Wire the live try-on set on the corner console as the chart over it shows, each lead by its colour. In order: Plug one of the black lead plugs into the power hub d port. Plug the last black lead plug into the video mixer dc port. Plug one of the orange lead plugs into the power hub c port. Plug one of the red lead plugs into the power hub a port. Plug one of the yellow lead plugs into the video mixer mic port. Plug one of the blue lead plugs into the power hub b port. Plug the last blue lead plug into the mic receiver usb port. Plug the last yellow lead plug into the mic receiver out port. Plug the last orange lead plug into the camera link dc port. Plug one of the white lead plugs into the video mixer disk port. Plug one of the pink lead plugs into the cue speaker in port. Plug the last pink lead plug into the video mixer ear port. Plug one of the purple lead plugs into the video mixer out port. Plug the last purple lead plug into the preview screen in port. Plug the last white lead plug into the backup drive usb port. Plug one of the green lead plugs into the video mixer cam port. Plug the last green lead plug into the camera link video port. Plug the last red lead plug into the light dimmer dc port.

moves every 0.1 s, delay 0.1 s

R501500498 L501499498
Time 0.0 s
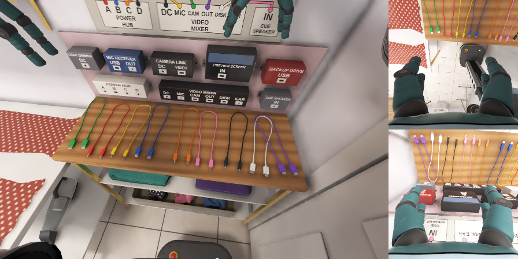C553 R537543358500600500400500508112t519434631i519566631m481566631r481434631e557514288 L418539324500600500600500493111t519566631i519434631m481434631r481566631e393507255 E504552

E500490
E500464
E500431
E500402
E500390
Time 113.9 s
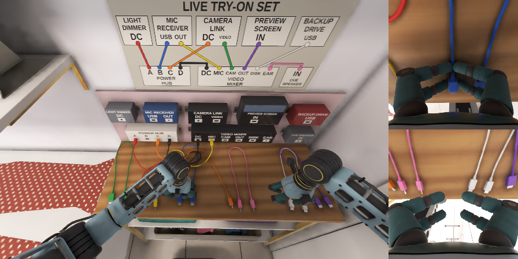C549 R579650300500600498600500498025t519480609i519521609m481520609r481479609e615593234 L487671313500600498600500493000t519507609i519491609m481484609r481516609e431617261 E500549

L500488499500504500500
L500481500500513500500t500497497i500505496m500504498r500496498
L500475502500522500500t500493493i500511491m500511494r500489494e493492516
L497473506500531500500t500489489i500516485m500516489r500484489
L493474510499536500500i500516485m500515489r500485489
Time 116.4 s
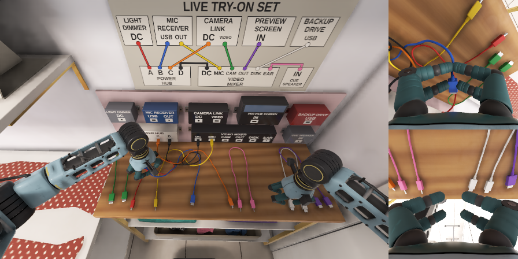C549 R579650300500600498600500498025t519480609i519521609m481520609r481479609e615592234 L455651330498600503420500439000t519505609i519493609m481486608r481513608e400592276 E500549

L487500528501540500500
L489500530501538500500
L491500532501532500500
L494500531501524500500
L497500526501514500500
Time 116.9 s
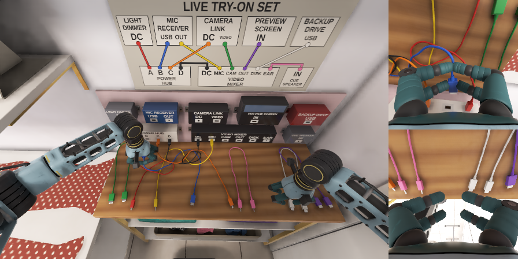C549 R579650300500600498600500498025t519480609i519521609m481520609r481479609e615592233 L450652342500600504400500490000t519505609i519493609m481486608r481513608e401588281 E500549

L499500519
L500500510
hold
hold
hold
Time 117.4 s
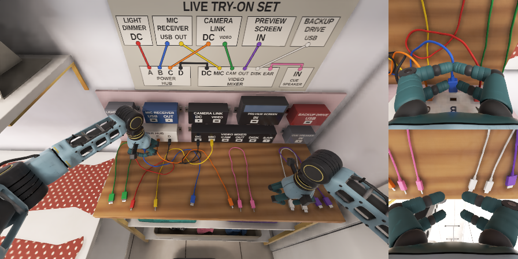C549 R579650300500600498600500498025t519480609i519521609m481520609r481479609e615592233 L449652349500600505400500503000t519505609i519493609m481486608r481513608e405587284 E500549

L499500503501501500500
L499500507501502500500
L499500510501503500500
L499500510501503500500
L499499509
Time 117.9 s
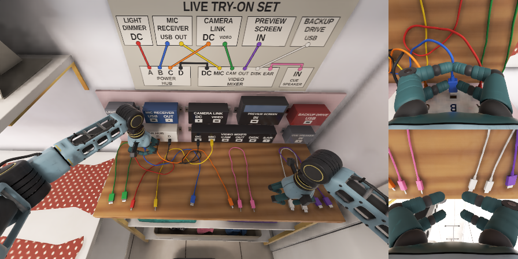C549 R579650300500600498600500498025t519480609i519521609m481520609r481479609e615592233 L449652352500600505400500505000t519504609i519493609m481486608r481513608e406587285 E500549

L499499507
L499499506
L500499505
L500499505
L500499506
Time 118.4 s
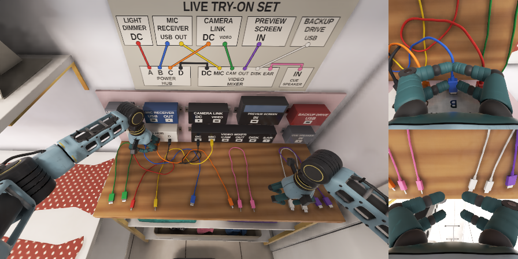C549 R579650300500600498600500498025t519480609i519521609m481520609r481479609e615592233 L449652355500600506400500506000t519504609i519493609m481486608r481513608e409587287 E500549

hold
hold
L499500503
hold
hold
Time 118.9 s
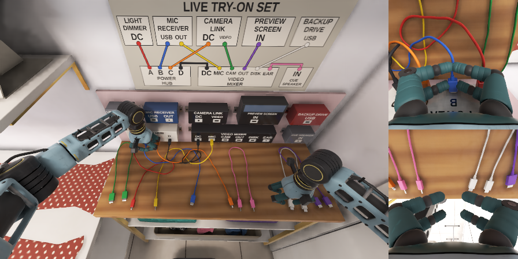C549 R579650300500600498600500498025t519480609i519521609m481520609r481479609e615593234 L449652357500600506400500506000t519504609i519493609m481486608r481513608e410587289 E500549

L500500505
L500500507
L500501510
L499501511
hold
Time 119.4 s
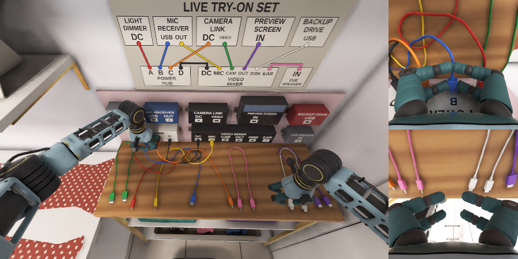C549 R579650301500600498600500498025t519480609i519521609m481520609r481479609e615593235 L449652358500600506400500506000t519504609i519493609m481486608r481513608e411587289 E500549

Lr500487490
hold
hold
L500500503
L500500500
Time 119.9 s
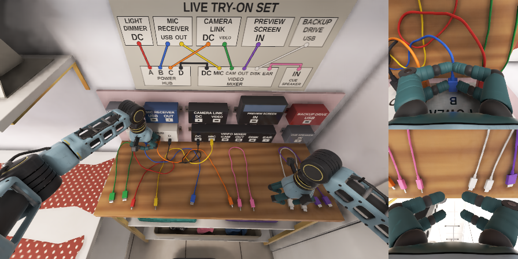C549 R579650301500600499600500498025t519480609i519521609m481520609r481479609e615593235 L449652359500600507400500506000t519504609i519493609m481486608r481513607e411587290 E500549

L500499498
L500499497
L500499497
hold
hold
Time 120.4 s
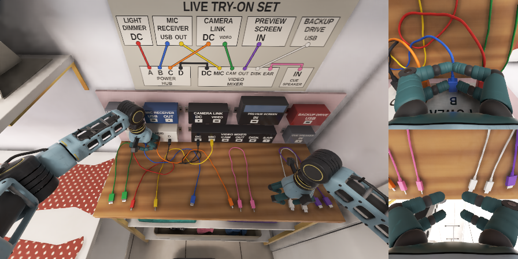C549 R579650300500600498600500498025t519480609i519521609m481520609r481479609e615593234 L449652357500600506400500506000t519504609i519493609m481486608r481513607e410587288 E500549

hold
L500500498
hold
Le504508497
L500499498e510519493
Le516527490
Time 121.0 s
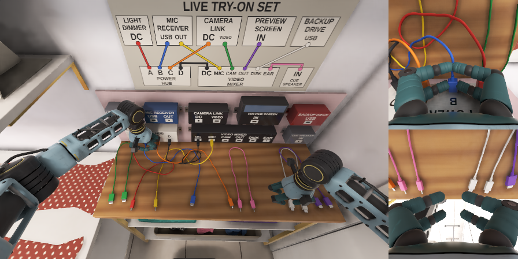C549 R579650300500600498600500498025t519480609i519521609m481520609r481479609e615592233 L449652357500600506400500506000t519504609i519493609m481486608r481513607e410587287 E500549

Le521530488
Le525530488
L500500498501500501500e529529488
Le532527489
Le534523490
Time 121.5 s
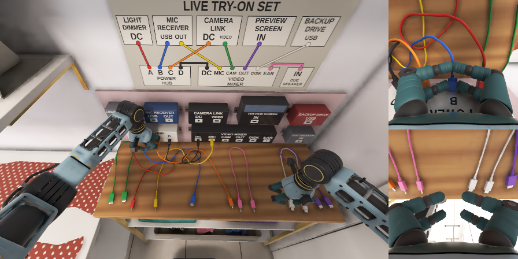C549 R579650300500600498600500498025t519480609i519521609m481520609r481479609e615592233 L449651357501600506400500506000t519504609i519493609m481486608r481513608e418598283 E500549

L499500497
hold
hold
hold
hold
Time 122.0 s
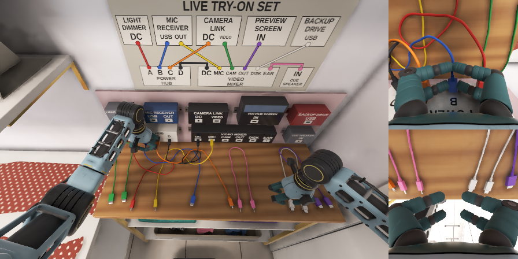C549 R579650300500600498600500498025t519480609i519521609m481520609r481479609e615592233 L449652356500600506400500506000t519504609i519493609m481486608r481513608e426604280 E500549

hold
L500499498e489492505
Le477484508
Le470477511
Le470474512
Le472471513
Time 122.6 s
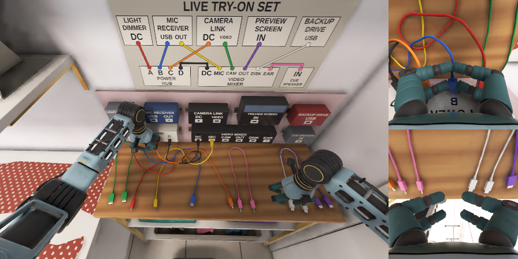C549 R579650300500600498600500498025t519480609i519521609m481520609r481479609e616592233 L449652357499600507400499506000t519504609i519493609m481486608r481513608e421601282 E500549

R500500499 Le475469514
Le479467514
Le483466514
Le487465514
L499499499502500499500t500493493i500512489m500512491r500489492e489472510
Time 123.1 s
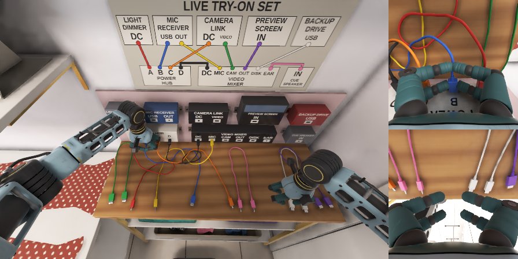C549 R579650300500600498600500498025t519480609i519521609m481520609r481479609e616592233 L449652356499600507400499506000t519504609i519493609m481486608r481513608e411588287 E500549

L499500501505500499500t500503497i500501495m500504496r500497497e490483503
L499500501506500499500t500513500i500489499m500495500r500506501
L499499501t500516501i500485501m500492501r500509502
L499494499500500500500t500515502i500484502m500492501r500509502
L500487496495500500500t500507501i500491501r500506501
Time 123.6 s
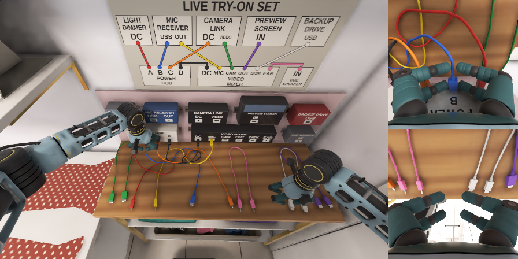C549 R579650300500600498600500498025t519480609i519521609m481520609r481479609e615592234 L449652357500599512400499506013t519515608i519486608m481482608r481517608e406581289 E500549

L500478484494500500500i500497500m500498500r500502500
L500470469
L499472455501495500500
L500481446507486499500
L502492444510476498500
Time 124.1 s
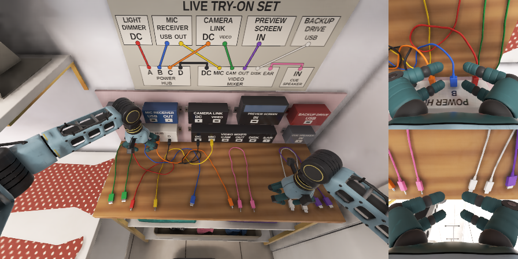C549 R579650300500600498600500498025t519480609i519521609m481520609r481479609e615592233 L449643349500600508400500505028t519522609i519478609m481478609r481523609e400578286 E500549

L504500448510469497500
L506503454509465495500
L508505459508463494500
L510507463506462493500
L513508466503461492500
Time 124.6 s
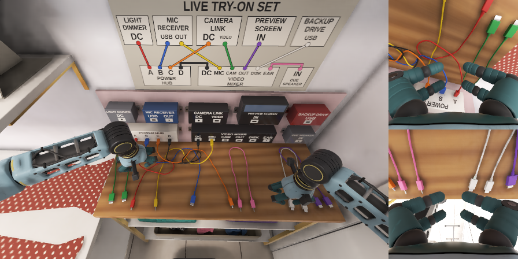C549 R579650300500600498600500498025t519480609i519521609m481520609r481479609e615593234 L450642330498598522407506464028t519522609i519478609m481478609r481523609e389579274 E500549

L516509471501461492500e503512496
L520510476500461492500
L524510481499462492500
L528509485500462491500
L530508489500462491500
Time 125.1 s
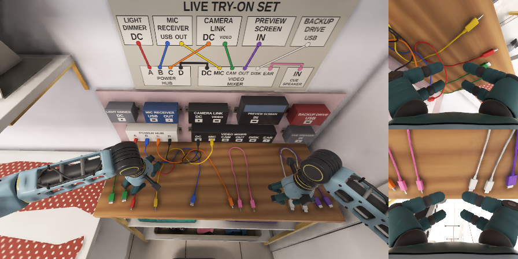C549 R579650300500600498600500498025t519480609i519521609m481520609r481479609e615593234 L457646318496597523441516421028t519522609i519478609m481478609r481523609e391585272 E500549

L531507492500461491500
L531506494500461491500e526521509
L531505496500461491500e526518510
L530505497499462492500e528517509
L530504497496462493500e530518508
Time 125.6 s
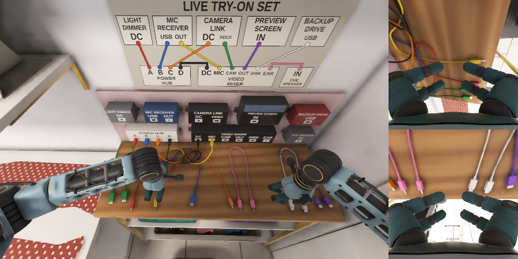C549 R579650300500600498600500498025t519480609i519521609m481520609r481479609e615593234 L470649315496598520494520402028t519522609i519478609m481478609r481523609e401594275 E500549

L530504497494461493500
L530504497493461494500
L530505497494461494500
L531505498497462494500
L532506498499462495500
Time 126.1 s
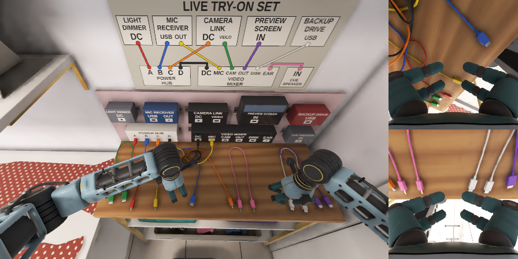C549 R579650300500600498600500498025t519480609i519521609m481520609r481479609e615593234 L482651314497599510549510413028t519522609i519478609m481478609r481523609e414602278 E500549

L532506498500462495500
L533511497499462496500
L532518497497462497500e535512495
L525524497495467498500
L515529498494473498500
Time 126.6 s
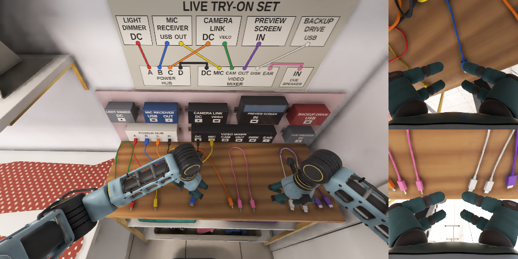C549 R579650300500600498600500498025t519480609i519521609m481520609r481479609e615593234 L496656313498600505588504452028t519522609i519478609m481478609r481523609e429609276 E500549

L506525498495482499500
L500515499497490499500
hold
L499501499
hold
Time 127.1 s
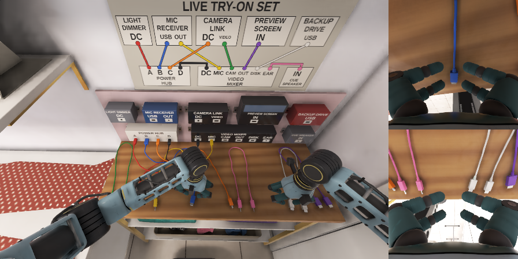C549 R579650300500600498600500498025t519480609i519521609m481520609r481479609e615593234 L500664313499600498597501476028t519522609i519478609m481478609r481523609e435611274 E500549

hold
L500506498
L500513497
L500516497
L500515498
L499512498
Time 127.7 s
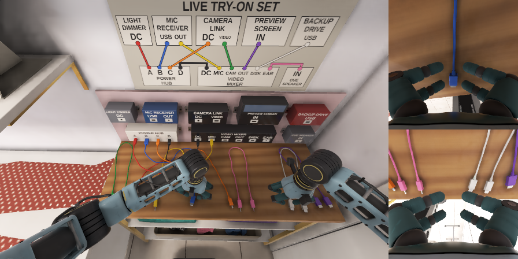C549 R579650300500600498600500498025t519480609i519521609m481520609r481479609e615593234 L500668312499600498597501476028t519522609i519478609m481478609r481523609e436612273 E500549

L499509499
L499505499
hold
hold
hold
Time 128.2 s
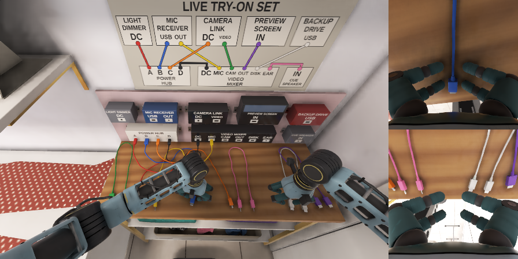C549 R579650300500600498600500498025t519480609i519521609m481520609r481479609e615593234 L501671312499600499597500476027t519522609i519478609m481478609r481523609e436612272 E500549

L499502499t500495500i500505500m500505500r500495500
L499502499500500500500
Lm500505500r500495500
L498503499t500496500i500504500m500505500r500495500
L498502499t500496500i500504500m500505500r500495500
Lt500496501i500504501m500505500r500495500
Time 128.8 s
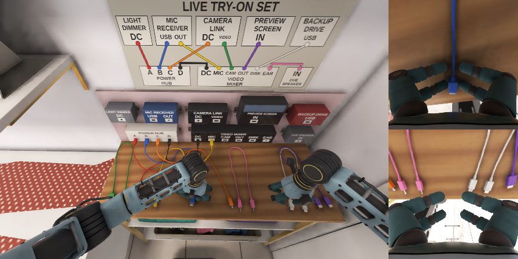C549 R579650300500600498600500498025t519480609i519521609m481520609r481479609e615593234 L501671312500600499597500476016t519515608i519483608m481484609r481516609e436612272 E500549

L498501499t500496501i500504501m500499500r500501500
L498500499t500496501i500504501m500499500
Lt500496501i500504501r500501500
L499499499t500495500i500504500
L499498499t500495500i500505500
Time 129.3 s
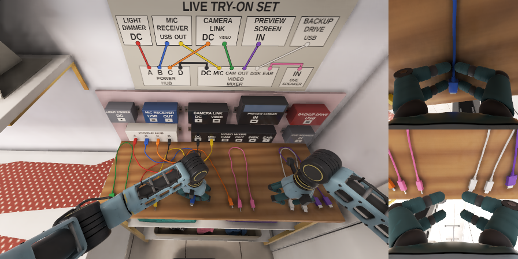C549 R579650300500600498600500498025t519480609i519521609m481520609r481479609e615593234 L501671312500600499597500476003t519509609i519489609m481484609r481516609e436612272 E500549

L499495499t500495500i500505500
L499492499500501500500t500495500i500505500
L499487499500503500500t500496499i500506499
L499480500500510500500t500496496i500507495m500506497r500494497
L498474502500519500500t500492492i500513489m500513492r500487492
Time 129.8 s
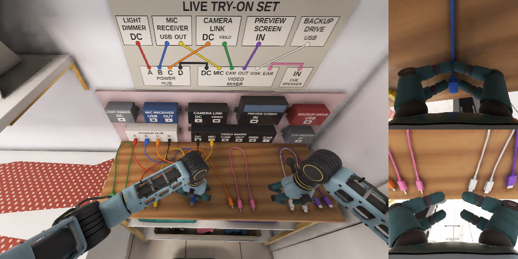C549 R579650300500600498600500498025t519480609i519521609m481520609r481479609e615593234 L501668312499600499597500474000t519505611i519492611m481484609r481516609e436612272 E500549

L494471507500528500500t500489489i500517484m500516488r500484488
L489472512499533500500m500515489r500485489e488484521
L485474514499536500500t500490491i500515486e485482521
L481477514499538501500r500486490
L479478512499539501500
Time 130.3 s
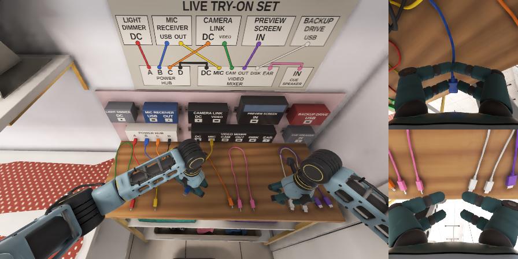C549 R579650300500600498600500498025t519480609i519521609m481520609r481479609e615593234 L497657316499600499578500437000t519505609i519493609m481487608r481513608e432607278 E500549

L478480510500539501500
L478480507500539500500
L478480505499539500500
L477480504499539500500
L477480504499539501500
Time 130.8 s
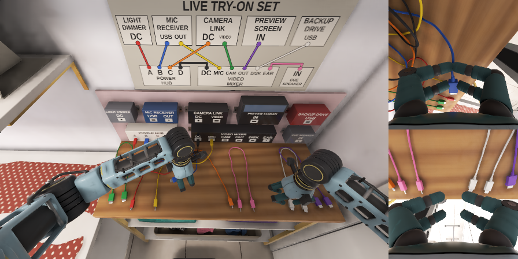C549 R579650300500600498600500498025t519480609i519521609m481520609r481479609e615592234 L489648320498600500532501405000t519505609i519493609m481487608r481513608e424600283 E500549

L476480503500539501500
L476480503500539501500
L475480503500539501500e477480504
L475480504500539501500e477479504
L475479505500539501500e478478503
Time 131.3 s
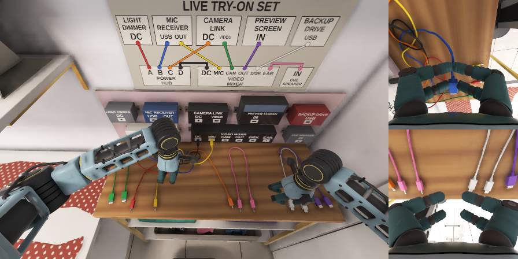C549 R579650300500600498600500498025t519480609i519521609m481520609r481479609e615592234 L479640322497600502476501403000t519505609i519493609m481487608r481513608e414594285 E500549

L476478507500538501500
L477478509499538501500
L478479510499537500500
L484484508500527500500
hold
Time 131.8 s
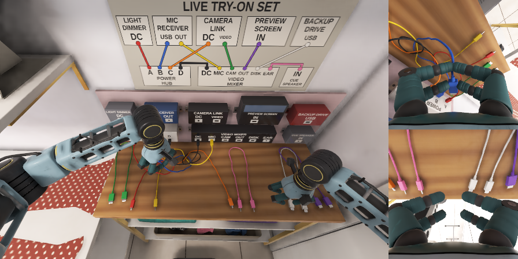C549 R579650300500600498600500498025t519480609i519521609m481520609r481479609e615593234 L470632326498600503429500430000t519505609i519493609m481487608r481513608e406585286 E500549

hold
hold
hold
hold
L500500499e506511497
Le511523493
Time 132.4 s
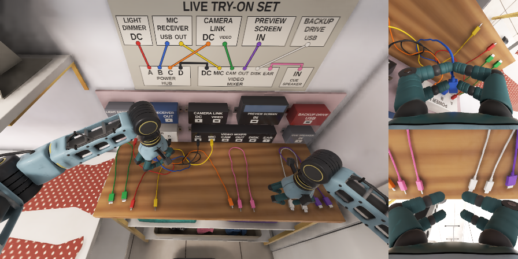C549 R579650300500600498600500498025t519480609i519521609m481520609r481479609e615593234 L469630327498600504424501435000t519505609i519493609m481487608r481513608e404583286 E500549

Le516532489
Le519535487
Le519530487
hold
L499500498500500501500
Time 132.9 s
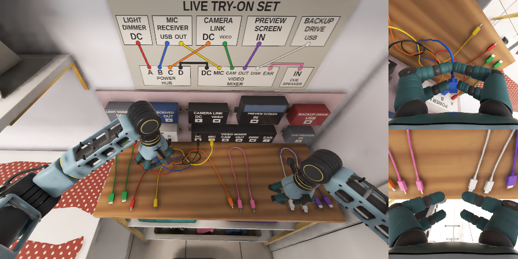C549 R579650300500600498600500498025t519480609i519521609m481520609r481479609e615593234 L469630327498600503424501435000t519505609i519493609m481487608r481513608e409595282 E500549

hold
hold
hold
L494493506503512500500e488486506
L488486514506525501500e478471510
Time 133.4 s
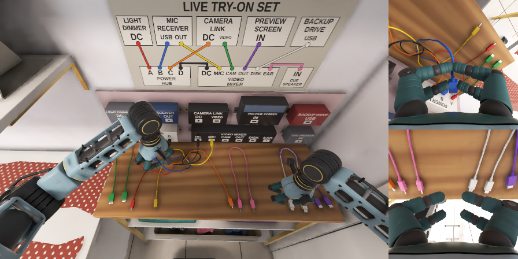C549 R579650300500600498600500498025t519480609i519521609m481520609r481479609e615593234 L469631326497600503423500436000t519505609i519493609m481487608r481513608e411597281 E500549

L483482522505534501500e477466512
L483481526503537501500
L485483530498537501500
L488485533496536501500
L491489534496529501500
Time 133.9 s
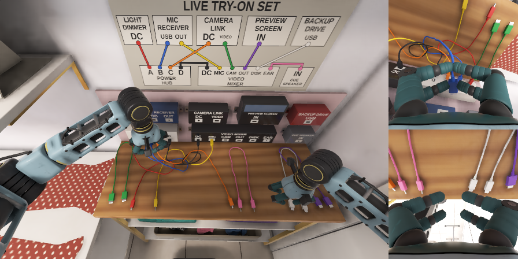C549 R579650300500600498600500498025t519480609i519521609m481520609r481479609e615592234 L463624337499600508402501478000t519505609i519493609m481487608r481513608e405586285 E500549

L494493533498521500500
L497496526500512500500
L499498519
L499499510
hold
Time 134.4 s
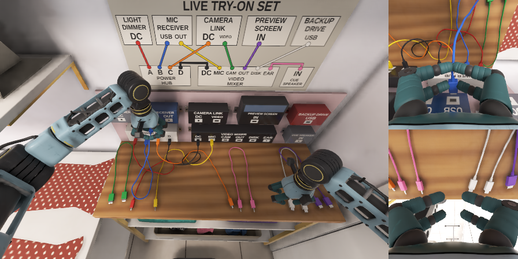C549 R579650300500600498600500498025t519480609i519521609m481520609r481479609e615592233 L461621348500600504400500503000t519505609i519493609m481487608r481513608e409581291 E500549

hold
hold
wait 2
L500500502
L500500505500501500500
L500500508
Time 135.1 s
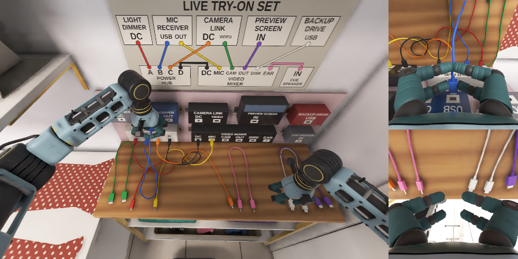C549 R579650300500600498600500498025t519480609i519521609m481520609r481479609e615592233 L461622349500600505400500503000t519505609i519493609m481487608r481513608e410580291 E500549

L500499509
L500500508
L500500506
L499500505
L499499505
